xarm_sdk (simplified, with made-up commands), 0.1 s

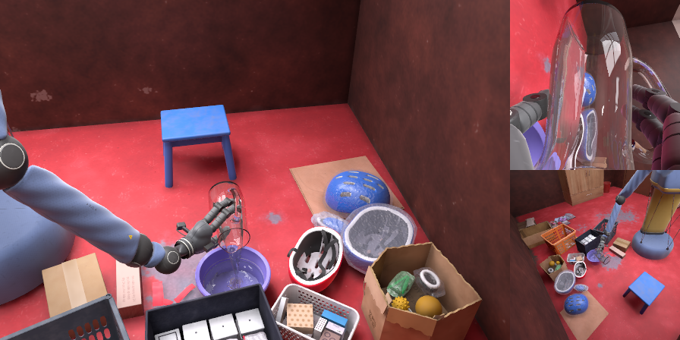R 436 -736 236, 99 -4 -14, 13 -20 97, 99, tips 0 -67 176, 15 56 179, -15 52 178. Camera -391 -1457 1293, 63 47 -62, 59 -80 -1
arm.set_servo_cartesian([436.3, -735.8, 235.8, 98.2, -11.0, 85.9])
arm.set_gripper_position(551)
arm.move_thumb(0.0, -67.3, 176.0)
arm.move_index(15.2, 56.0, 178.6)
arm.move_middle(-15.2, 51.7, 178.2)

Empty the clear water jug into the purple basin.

arm.set_servo_cartesian([432.6, -739.7, 240.6, 95.9, -13.8, 86.5])
arm.set_gripper_position(467)
arm.move_thumb(0.0, -29.2, 173.4)
arm.move_index(15.2, 29.3, 175.5)
arm.move_middle(-15.2, 27.1, 174.4)
